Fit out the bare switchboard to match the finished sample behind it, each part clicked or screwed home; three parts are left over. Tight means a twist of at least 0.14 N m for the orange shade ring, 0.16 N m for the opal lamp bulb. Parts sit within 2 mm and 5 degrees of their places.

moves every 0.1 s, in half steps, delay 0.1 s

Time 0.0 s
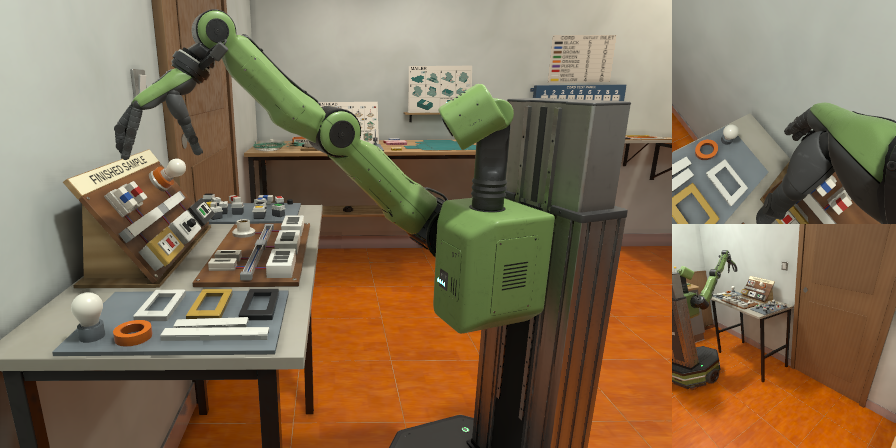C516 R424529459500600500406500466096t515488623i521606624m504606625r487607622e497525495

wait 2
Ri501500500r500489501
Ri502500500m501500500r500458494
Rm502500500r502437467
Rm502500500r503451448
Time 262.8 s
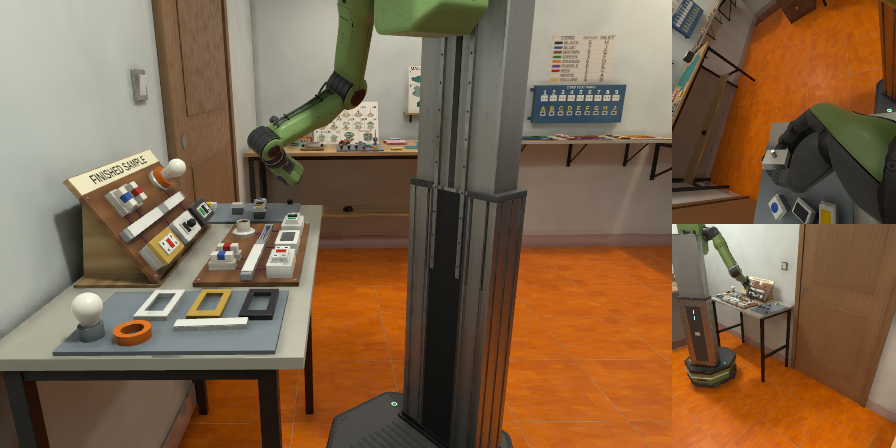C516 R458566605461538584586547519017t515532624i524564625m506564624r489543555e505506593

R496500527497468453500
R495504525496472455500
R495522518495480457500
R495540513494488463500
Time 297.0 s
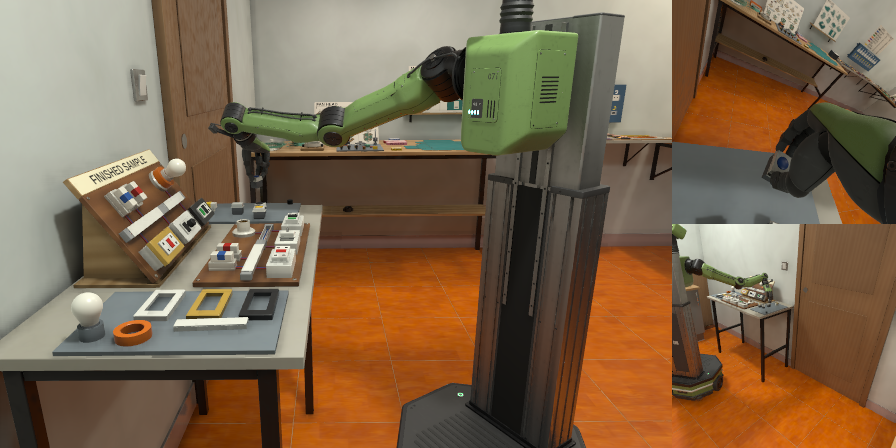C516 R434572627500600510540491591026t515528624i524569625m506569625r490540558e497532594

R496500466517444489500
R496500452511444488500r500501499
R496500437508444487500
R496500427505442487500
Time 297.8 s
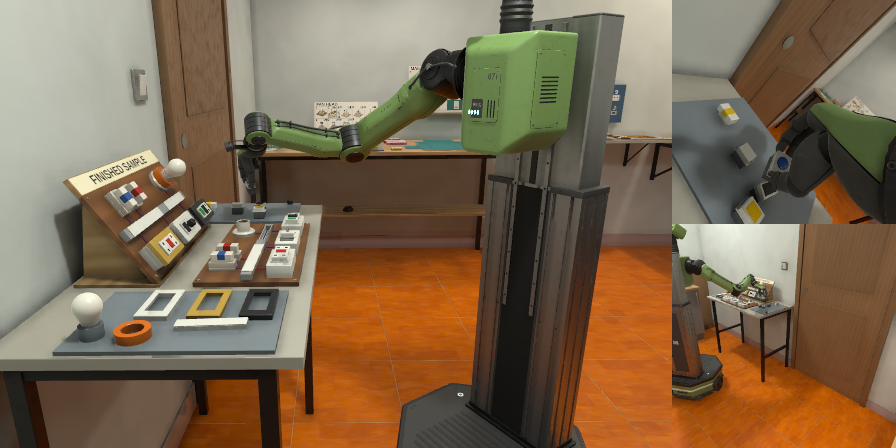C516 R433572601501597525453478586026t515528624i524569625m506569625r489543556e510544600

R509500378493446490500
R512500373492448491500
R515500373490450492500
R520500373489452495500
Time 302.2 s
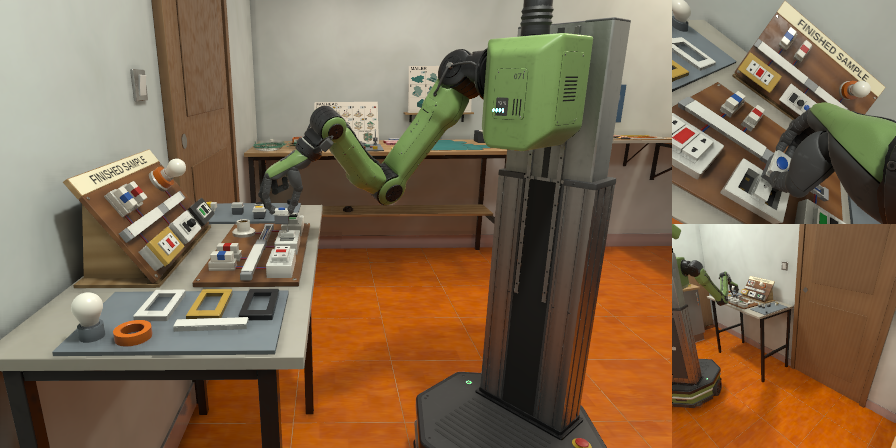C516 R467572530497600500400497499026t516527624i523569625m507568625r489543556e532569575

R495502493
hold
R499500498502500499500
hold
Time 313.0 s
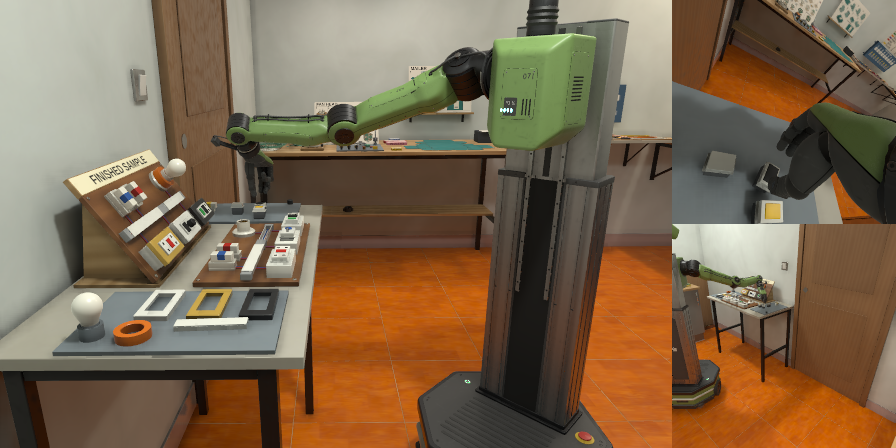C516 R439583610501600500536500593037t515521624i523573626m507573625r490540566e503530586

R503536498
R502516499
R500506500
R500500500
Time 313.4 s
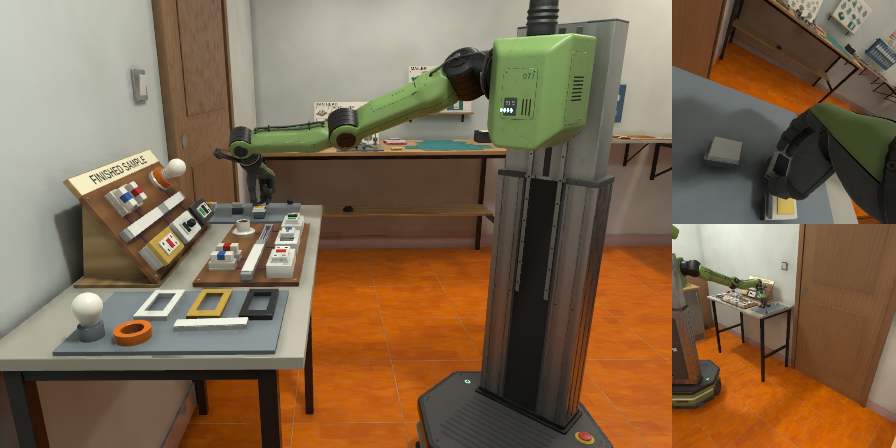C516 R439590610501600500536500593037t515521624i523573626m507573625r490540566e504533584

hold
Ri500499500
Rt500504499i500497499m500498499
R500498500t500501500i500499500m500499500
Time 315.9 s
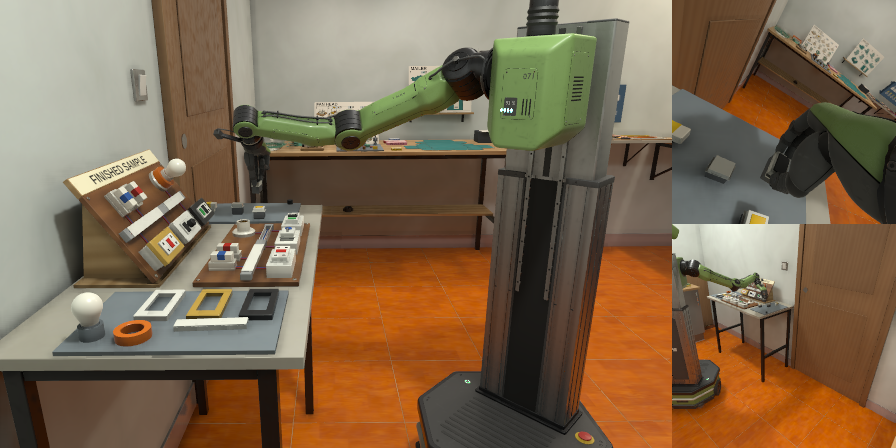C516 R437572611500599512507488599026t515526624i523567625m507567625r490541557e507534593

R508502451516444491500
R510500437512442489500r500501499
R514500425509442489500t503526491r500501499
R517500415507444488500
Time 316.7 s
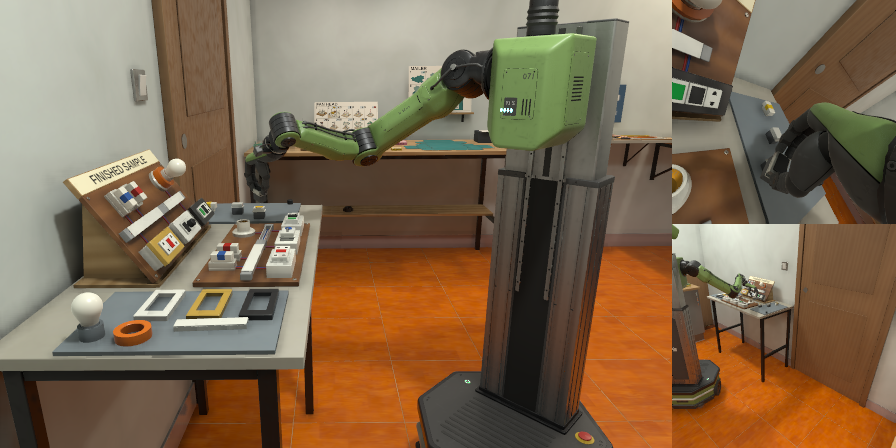C516 R445572578496597524427481566026t516526624i523567626m507567626r490543555e518547600

R539500379492450491500t502525492i499488496m499487495
R541500380488452493500
R547500381488456493500t502523493m499488495
R551500383487458492500
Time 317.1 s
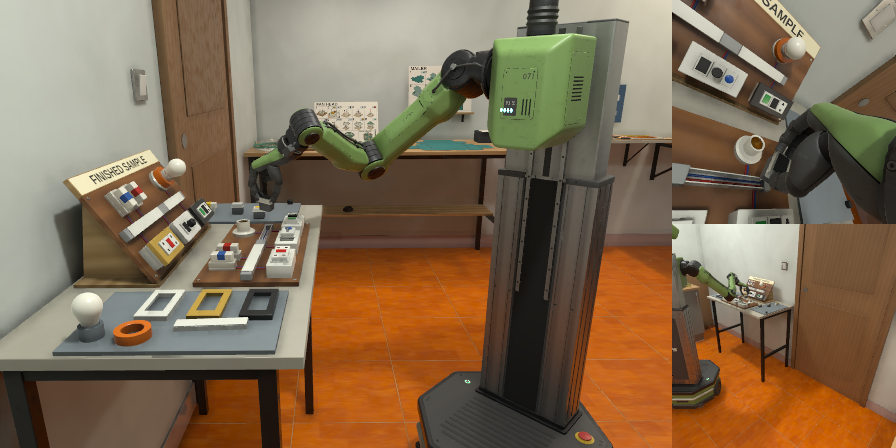C516 R454572553494598516407488535026t515526624i524567625m507567626r490543555e522555592

R553500386485460493500t502525492m499487495
R555502390484462494500
R545514413487470495500
R531530443492480496500
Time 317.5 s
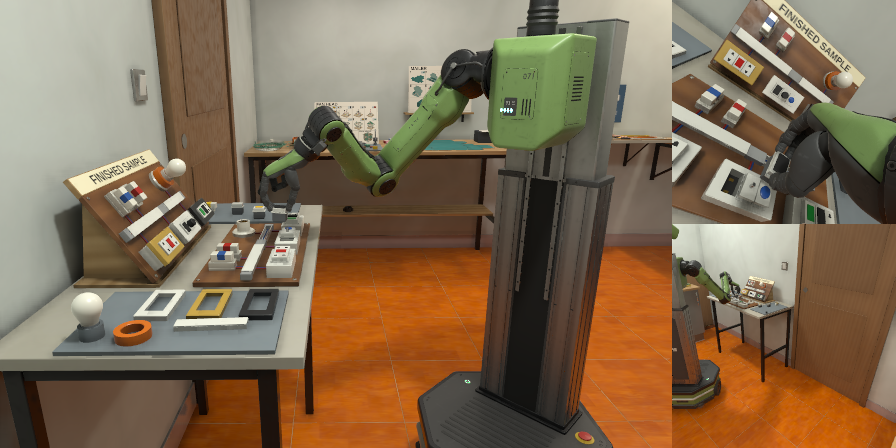C516 R465573529495600505400495507026t515526624i524567625m506567625r490543555e527564578

R519528470495490496500
R507514488
hold
hold
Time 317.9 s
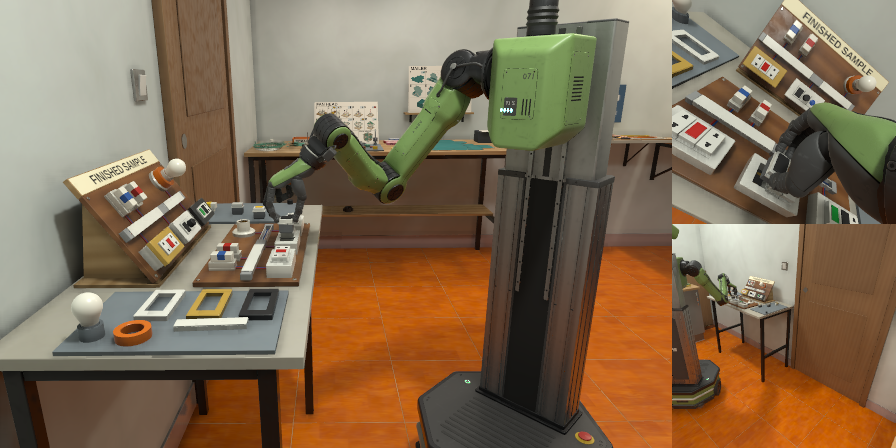C516 R469577523497600502400497501026t515526624i524567625m506567625r490543555e531568574

R502502496501494502500
R502504496504490502500
R501510497503492501500
R500514500
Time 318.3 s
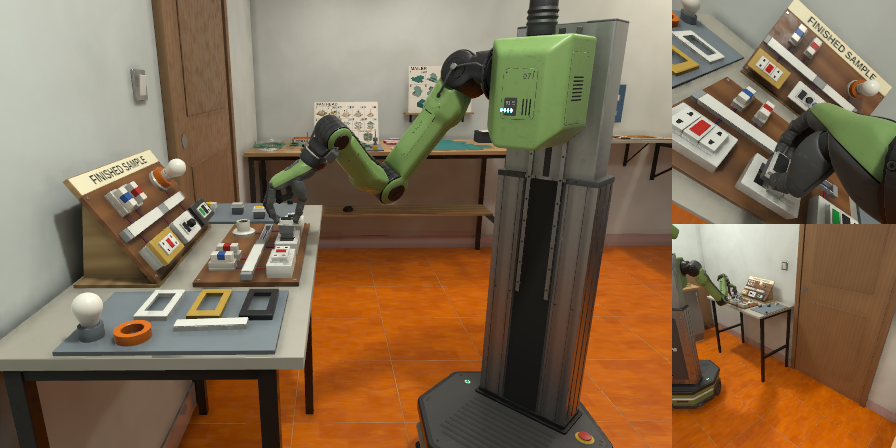C516 R469577523496600503400496496026t515526624i524567625m506567625r490543555e532568574

R500518500
R500518500
R500516500
R500512500
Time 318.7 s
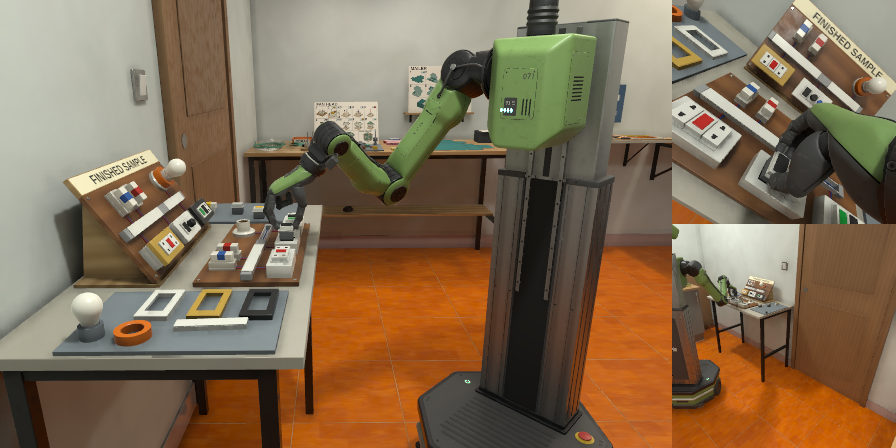C516 R469581523497600503400497495026t515526624i524567625m506567625r490543555e533569575

R500510500
R500508500500500500500
hold
hold
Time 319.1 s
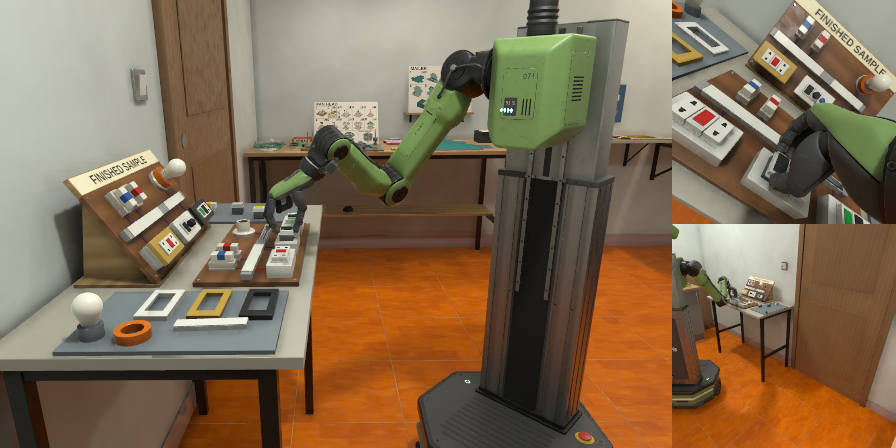C516 R469583523497600503400497495026t515526624i524567625m506567625r490543555e534570576

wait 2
R500502500
R500508500
R500514500
R500516500498500501500
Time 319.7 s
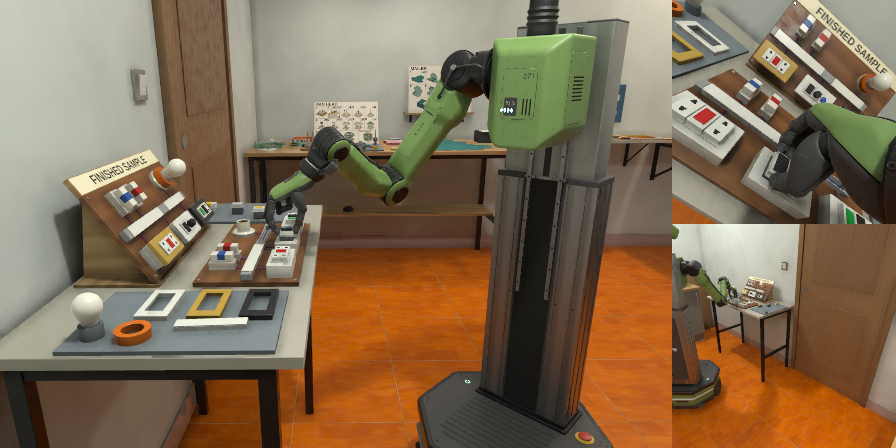C516 R469585523497600503400497495026t515526624i524567625m506567625r490543555e535570576

R500516500
R500516500500500500500
R500518500
R498524501501500497500t502526491i498487496
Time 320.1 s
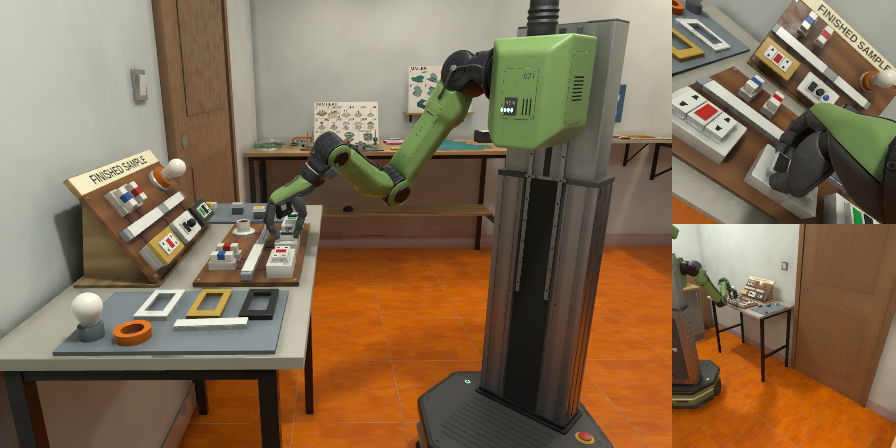C516 R468587523496600502400496495026t515526624i524567625m506567625r490543555e536570577

R498530501t502528490m500486494
R498530501t503530490i498486496
R499528503t504534487i498484495m499484494
R499518503t504537485i498482494m499482493
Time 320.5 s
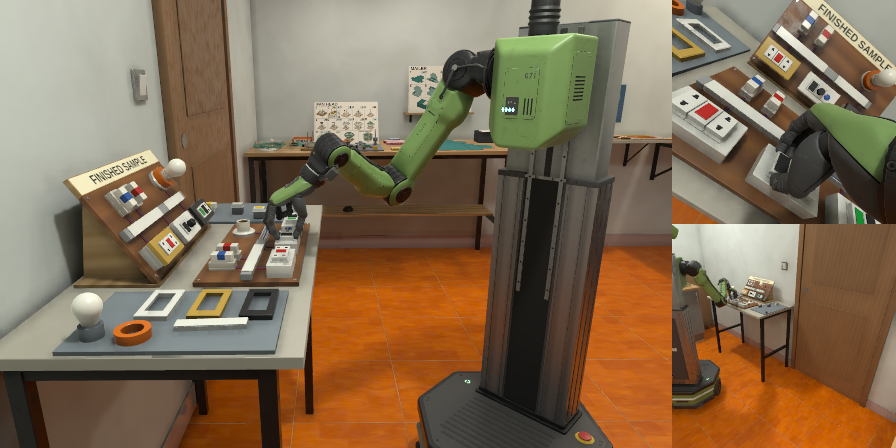C516 R468587523496600501400496495026t515526624i523567625m507566624r490543555e536570577

R499508503
R499500503502500499500
R501492502t504536485
Rt504534487i498483495m499483493
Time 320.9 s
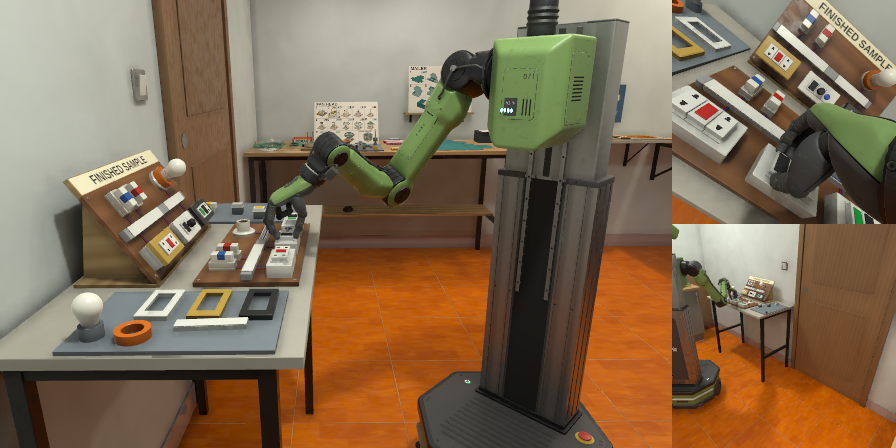C516 R469587523497600502400497495026t515526624i523567625m507567625r490543555e536571577

R500494500t503531488i498484495m499484493
Rt503529490i499486496m499485494
R500494500t502526491i499487496m499486494
Rt501519495i499491498m499490497
R500498500t500507499i499497499m500497499
R500500500t500499500i499501500m500501500
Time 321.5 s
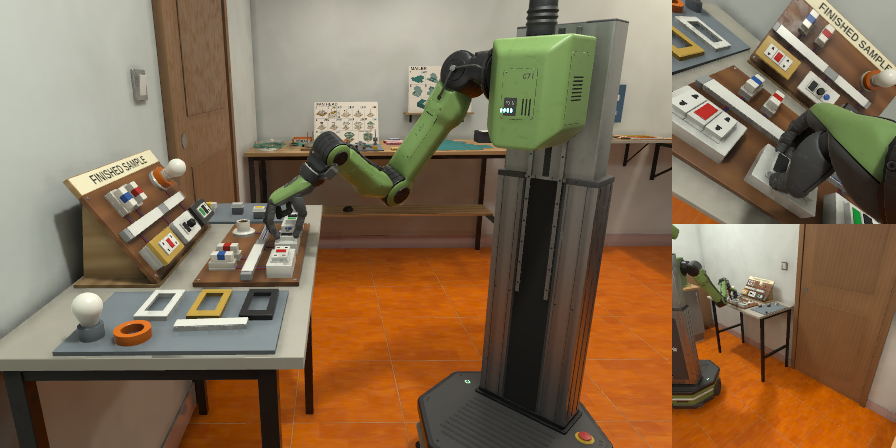C516 R468587523497600502400497495027t515525624i524567625m507567626r490543555e536570577

Rt500499500i500502500m500502500
R500494500500500500500t500498500i500503500m500503500
R502468499501500502500t500497500i500504500m500504500
R502442499504502502500t500488500i500511500m500511500r500498505
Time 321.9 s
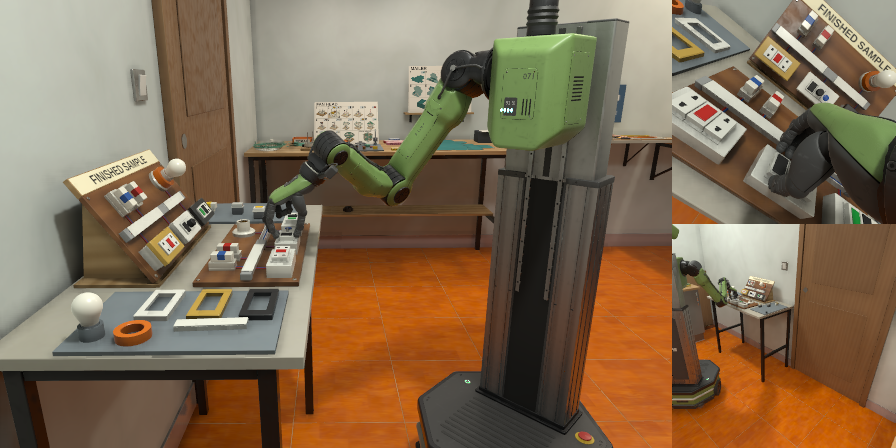C516 R468585523497600502400497495033t515523624i523570625m507570626r490543555e536570577

R502434499t500487500i500512500m500513500r500497506
R501442497t500491500r500498506
R502466499r500500505
Rr500500504
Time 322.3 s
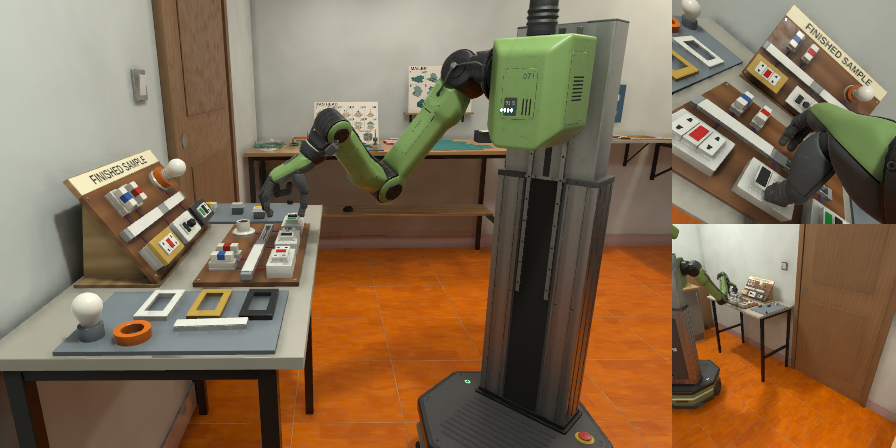C516 R469573523496600504400496496057t515510625i523583625m507583626r490540562e530567573

R501500502500500500500r500500503
hold
R500500500
hold
R500496500
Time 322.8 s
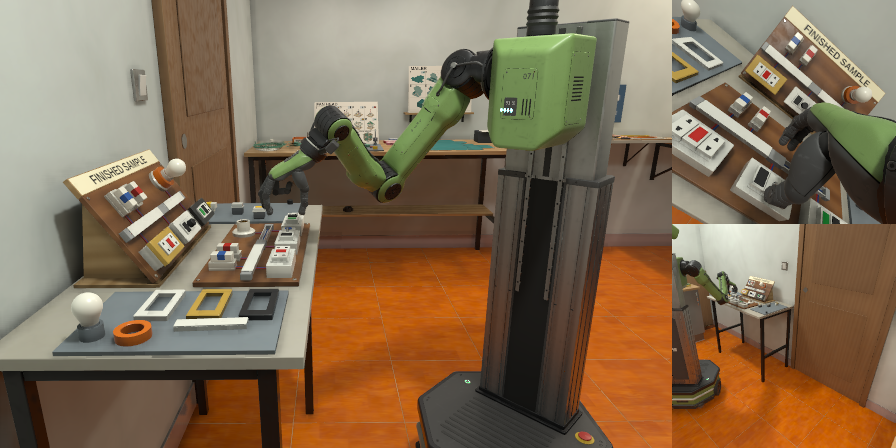C516 R469572523496600504400496496058t515510625i523583625m507584626r490540566e530567572

R500488500e500488500
R500476500e500474500
R500464500e501464502
R500456500e499458498
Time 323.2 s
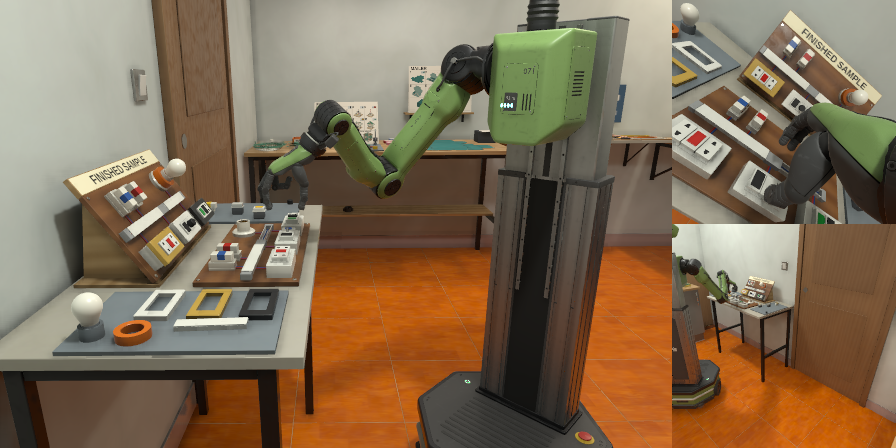C516 R469568523496600504400496496058t515510625i523583625m507584626r490540566e529564572

R500446500e495454496
R500450500e496456498
R500454500e499458498
R500458500e500458500
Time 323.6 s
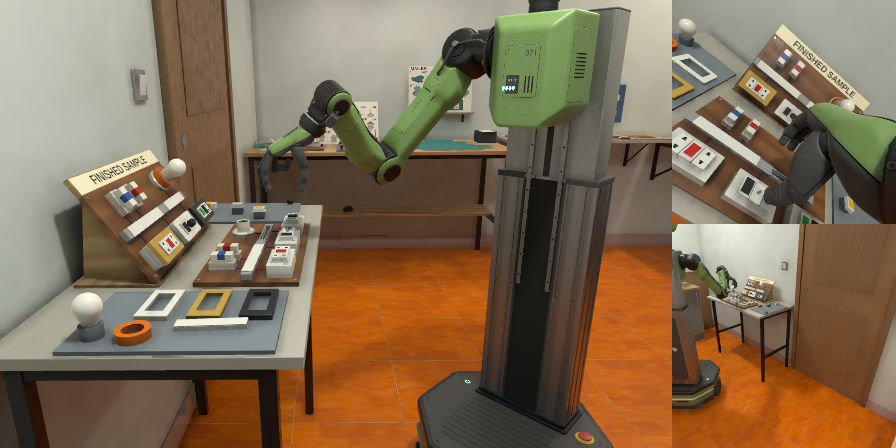C516 R469557523495600504400496496058t515510625i523583625m507584626r490540566e529554572

R500458500e500458500
R500460500e501458502
R500458500e500458500
R500456500e500458500
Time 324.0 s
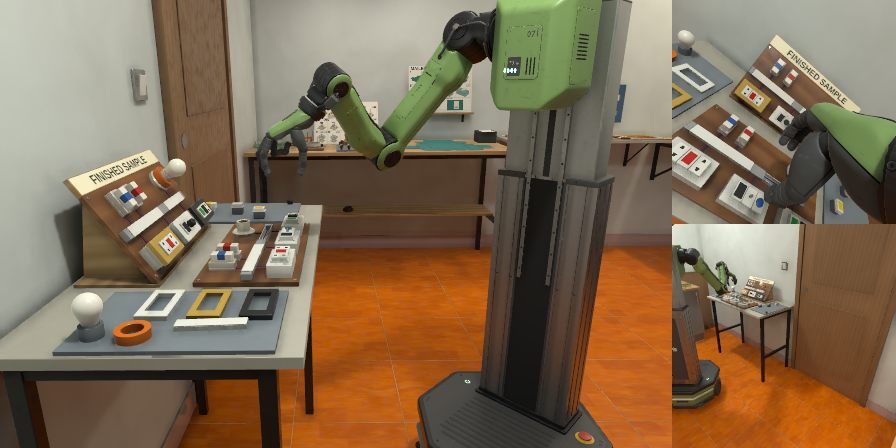C516 R468548523496600504400496496058t515510625i523583625m507584626r490540566e529545572

R500458500e500458500
R501456502e500458500
R501458502e500458500
R500460500e501460502
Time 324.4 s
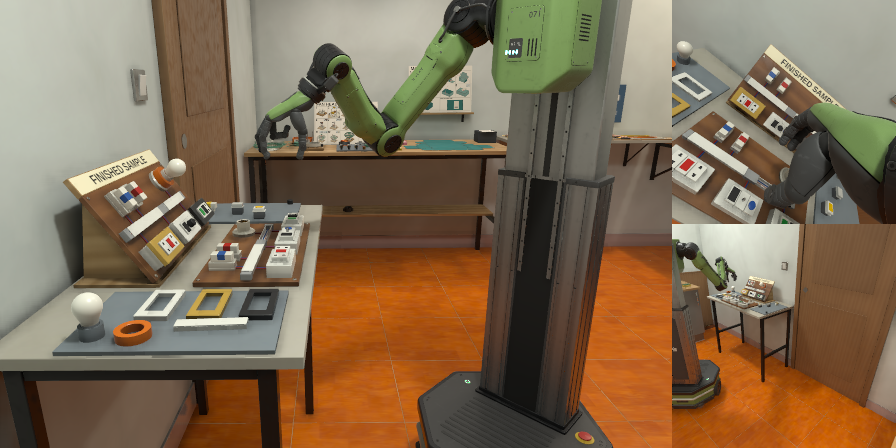C516 R469538523495600504400496496058t515510625i523583625m507584626r490540566e529535572

R500466500e504460502
R500476500e505468504
R500488500e504484502
hold
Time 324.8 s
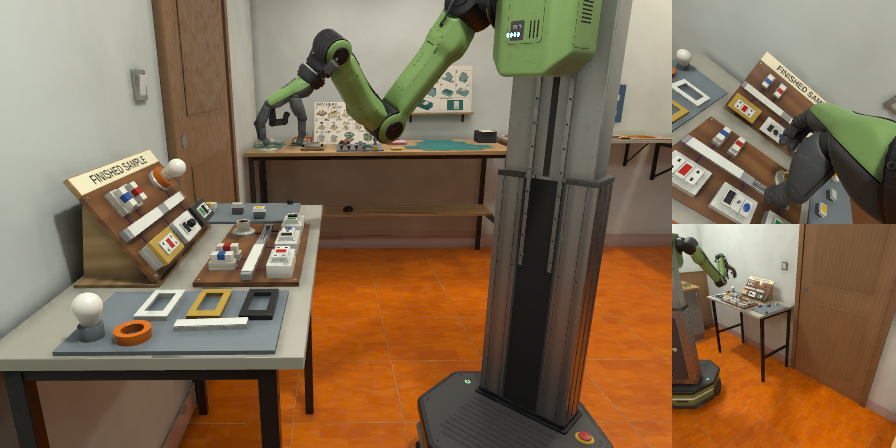C516 R469532523496600504400496496058t515510625i523583625m507584626r490540566e530527572

hold
hold
hold
hold
B504500506
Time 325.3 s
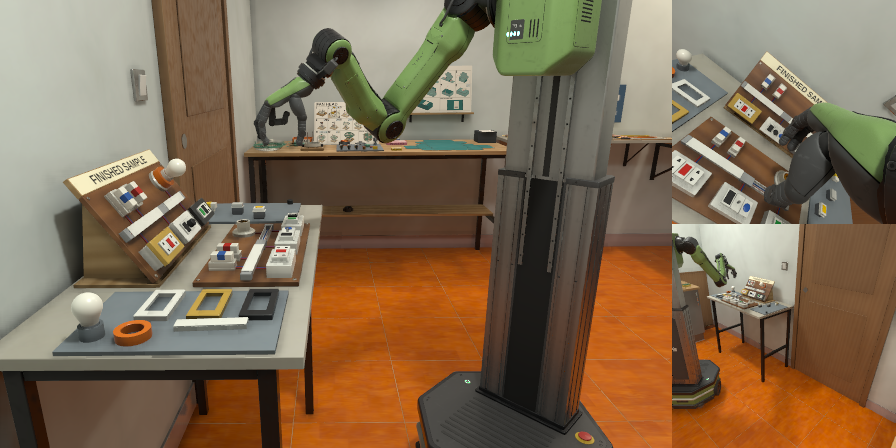C516 R468532523496600504400496496058t515510625i523583625m507584626r490540566e530527572

B511500518
R499502496 B520501533
B528501547
B535502557
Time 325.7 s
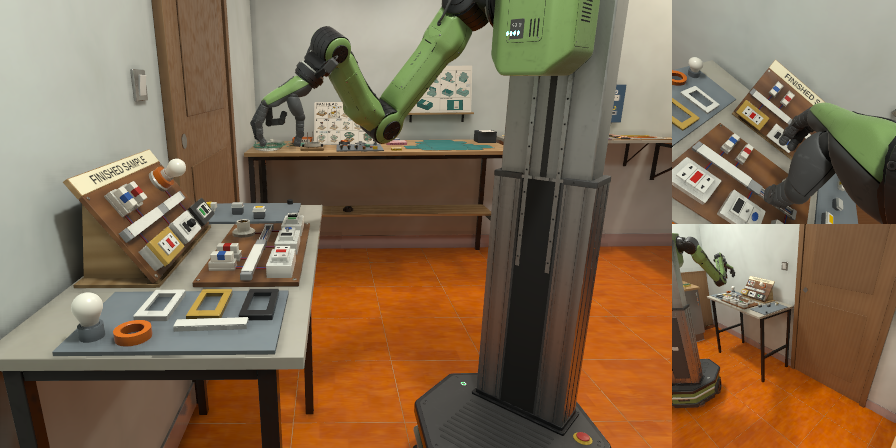C516 R468532512495600503401496491058t515510625i523583625m507584626r490540566e525527564

R498500494 B539502565
B542503570
B543503571
B542503568
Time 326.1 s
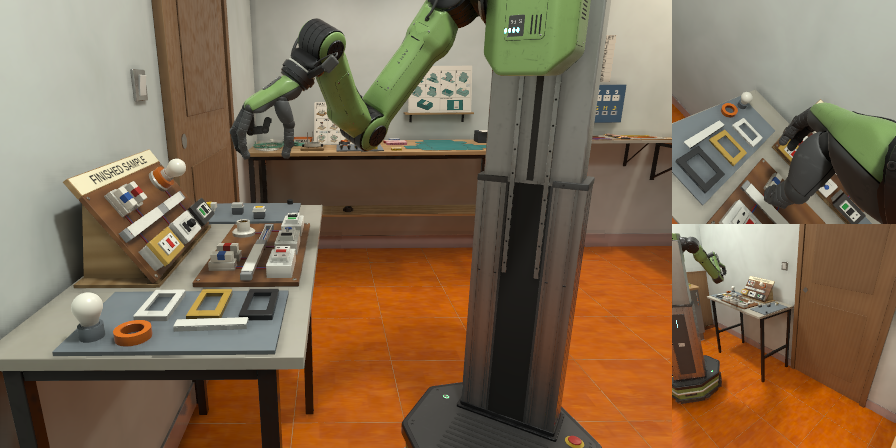C516 R466532469495600503404496472058t515510625i523583625m507584626r490540566e514527532

B539502563
B533502554
B527501544
B518501530
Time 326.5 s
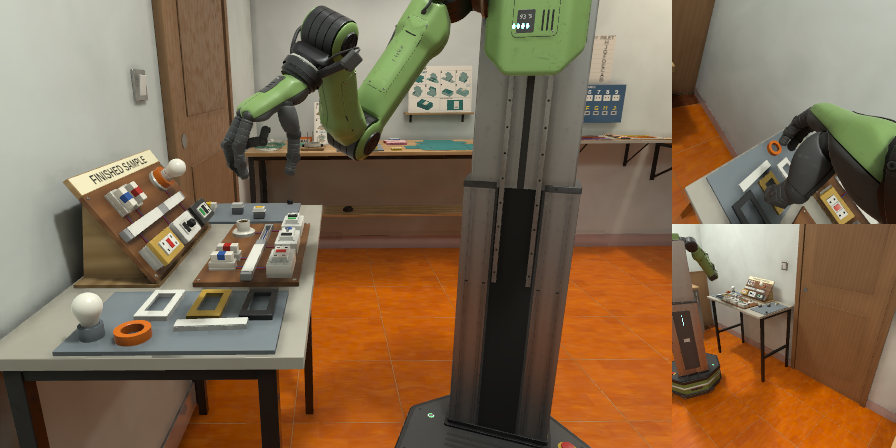C516 R474532427495600502411496454058t515510625i523583625m507584626r490540566e508527499

R501498504 B509500516
R500498507
hold
hold
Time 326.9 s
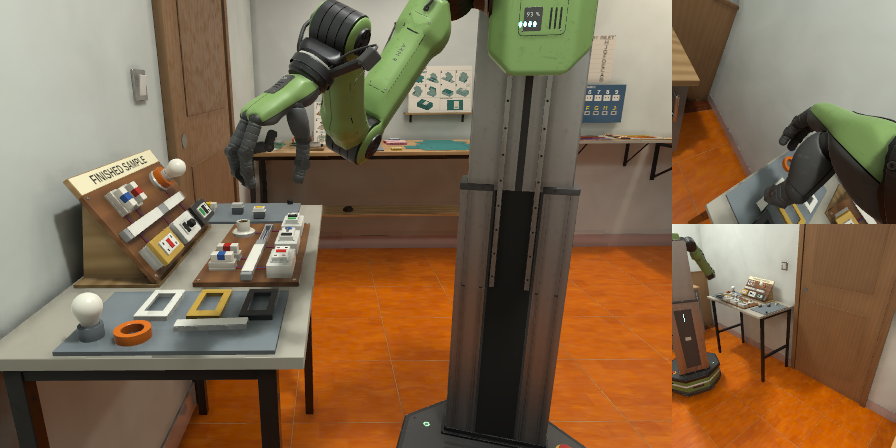C516 R477532415494600502414496449058t515510625i523583625m507584626r490540566e507527489

hold
hold
hold
hold
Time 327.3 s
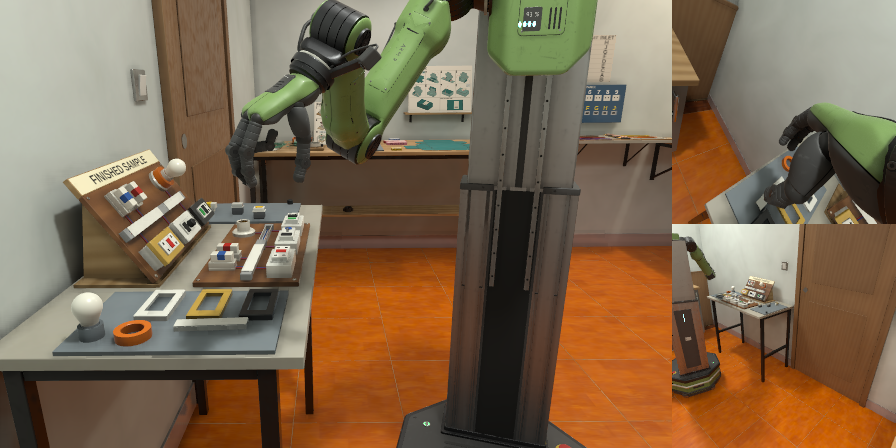C516 R478532416494600502414496449058t515510625i523583625m507584626r490540566e507527489

R498502504500502500500i500501500m499501500
R483516514503508501500t500496500i500504500m499504500
R463534528504514502500
R445550540505520504500t500497500
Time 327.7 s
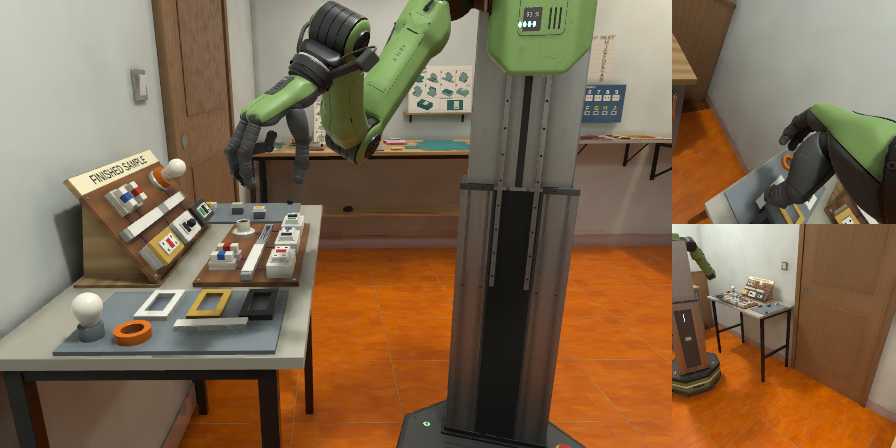C516 R476534417494600502413496451061t515509625i523584625m506585626r490540566e507526490

R436562551507526503500
R432568556507528503500
R434570555506530501500
R436572556503532501500
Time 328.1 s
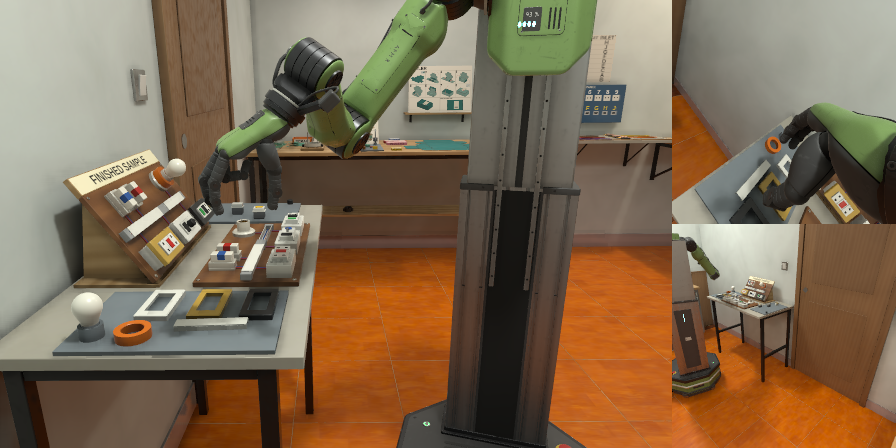C516 R463547428493599508406496467066t515506625i523587625m506587626r490540566e502525501

R439572556503534501500
R441572555502534499500
R444568553500534500500
R456558545497530499500
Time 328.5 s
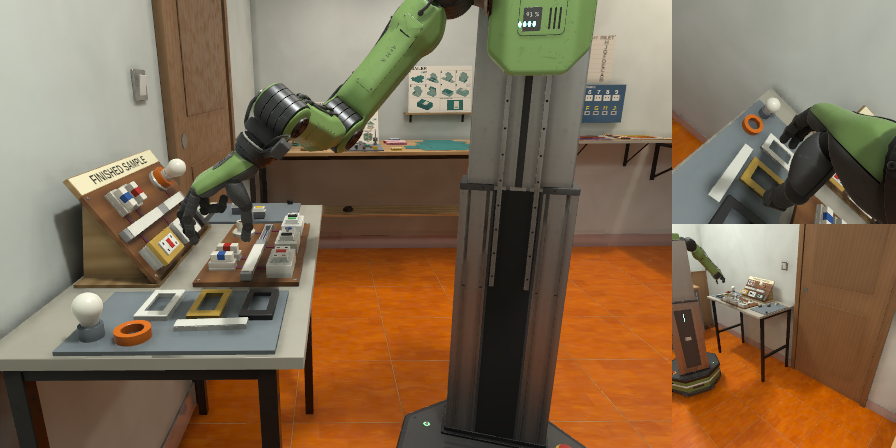C516 R450563439497599511400498492066t515506625i523587625m506587626r490540566e499523507

R469542533497522499500
R484520518500512500500
R496504508
hold
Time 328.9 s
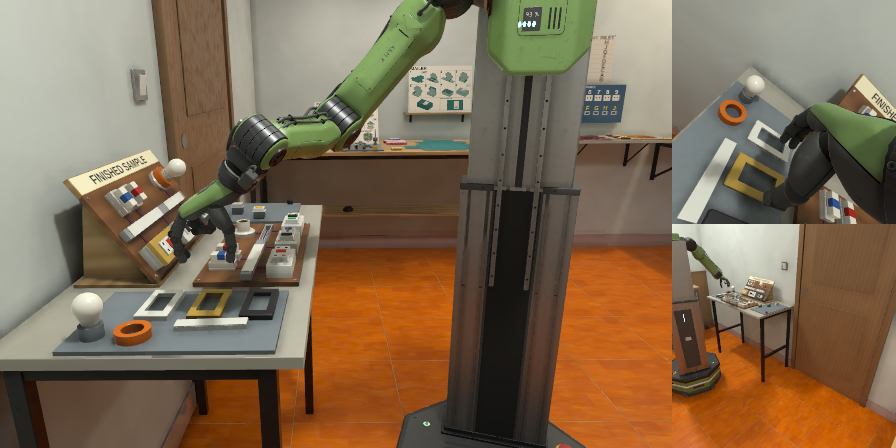C516 R443572447500599511400499509066t515506625i523587625m506587626r490540566e499523507

hold
hold
hold
R495526511498498501500
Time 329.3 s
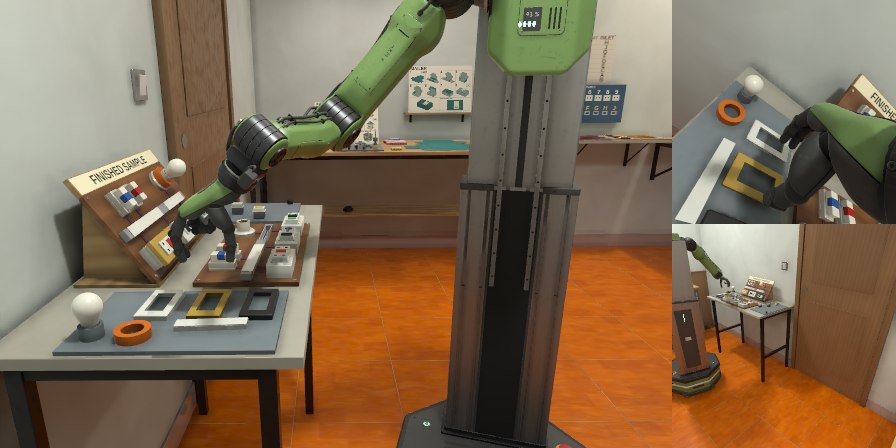C516 R443572447499599511400498509066t515506625i523587625m506587626r490540566e499523508

R492554520496496501500
R495570521494494499500
R496570515492492498500
R500566510490492500500
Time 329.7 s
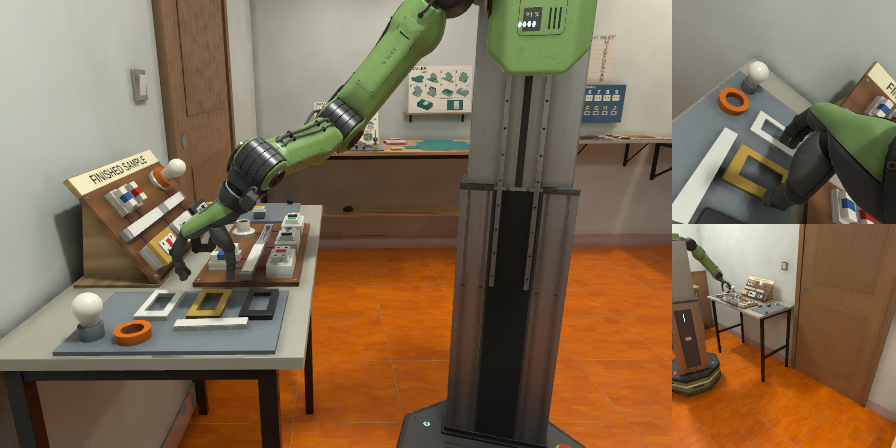C516 R441584450499600508400499506066t515506625i523587625m506587626r490540566e500524510

R502554503490492500500
R501540502492494498500
R500526500494496499500
R500512500
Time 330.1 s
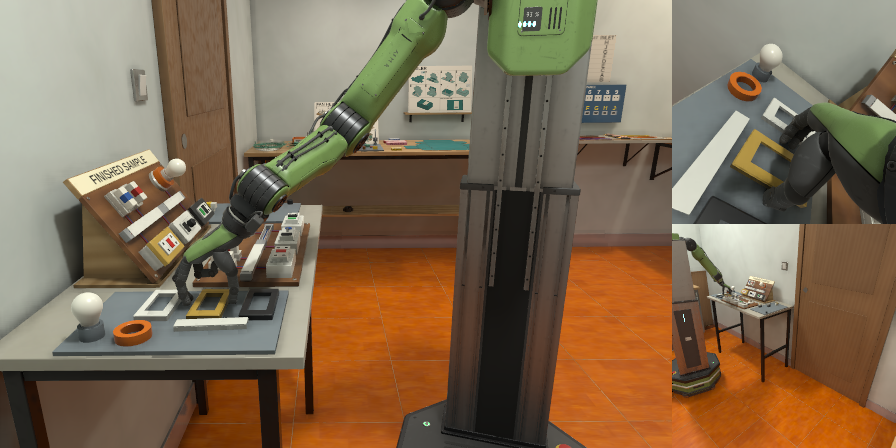C516 R441595451500600501400500501066t515506625i523587625m506587626r490540566e503526512

R500504500
Rm501500500
R500504500500500500500
hold
Rt500504500i500496500m500496500
Rt500511500i500495500m500495500
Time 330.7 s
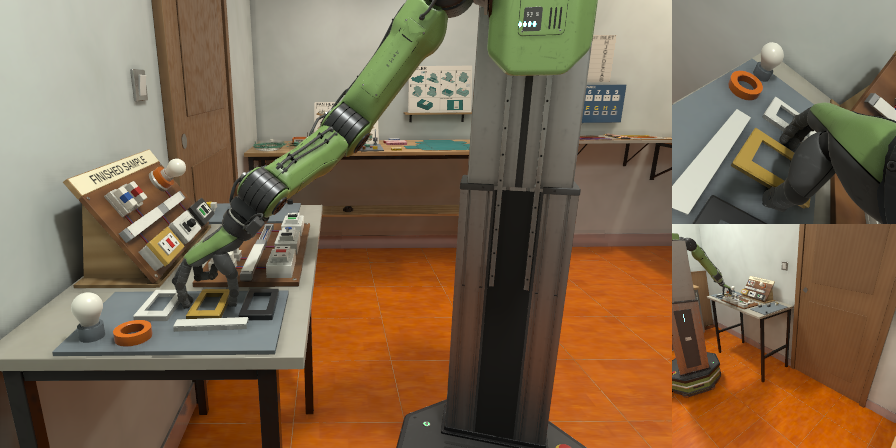C516 R441596451500600500400500500066t515506625i523587625m506587625r490540566e503526512

hold
Rt500504500i500495500m500495500
Rt501504500m500495500
Rt501504500i501495500m500495500
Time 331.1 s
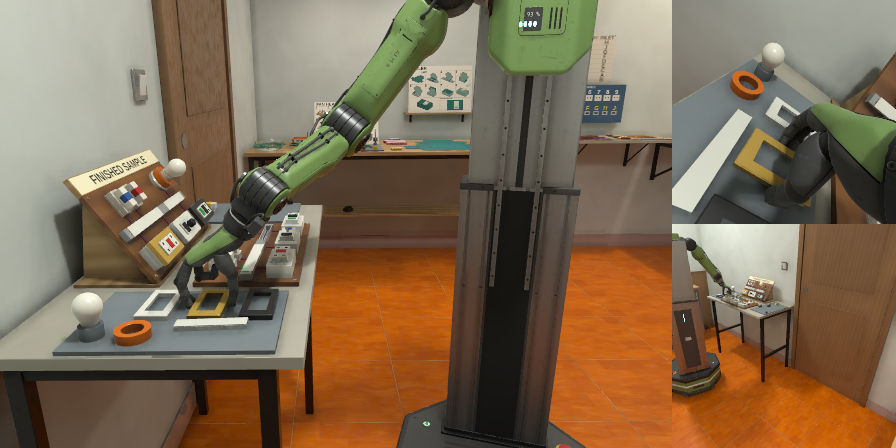C516 R441595451500600500400500500058t514509625i523582625m506583625r490540566e503526512

hold
Rt501500500i501500500m500499500
Rt501517498i499493499m500492498r500500499
Rt503535493i498484497m500484496r500500497
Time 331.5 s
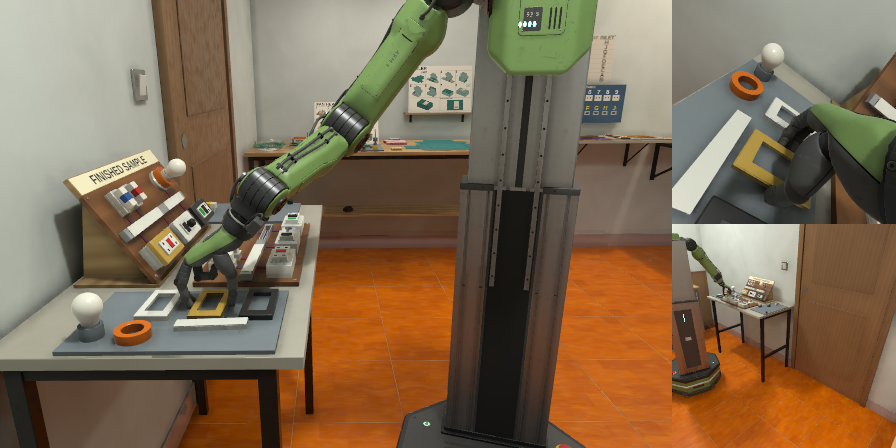C516 R441595451500600500400500500056t515509625i524580625m506580625r490540566e503526512

R501498502t504547487i498478496m499479494
R500470500502500503500t504544488i498480496m499481494r500500497
R499438498503500508500t504541489i498479496m499480494r500500497
R501418497504502509500t503536492i499482497m500482496
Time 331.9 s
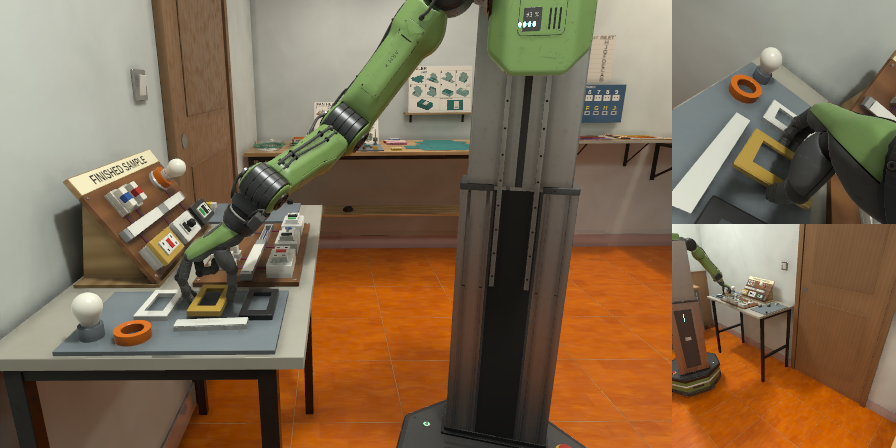C516 R441591450498600501400498500052t514512624i523579625m506579625r490540562e503526513

R506414505502504511500t503529494i499485498m500485497r500500497
R517426532496508515500t502523497i500489499m500489498
R531448566487510516500t501517498i499491499m500491498r500501497
R545474590483508514500t501513499i500493500m500493499
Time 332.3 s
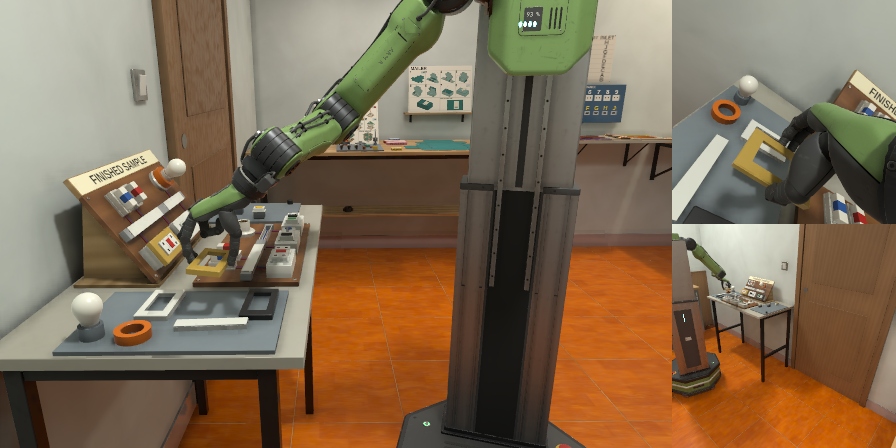C516 R443575455488599500401488504053t515511625i524579625m506579625r490540559e498521522

R557492604483506507500t501511499i500494499m500494499
R565502606488500501500t501515498i499492499m500492498r500501499
R570504602495496496500t501523496i499489498m499489497r500502499
R571508597503492491500t502529495i499487498m499486496
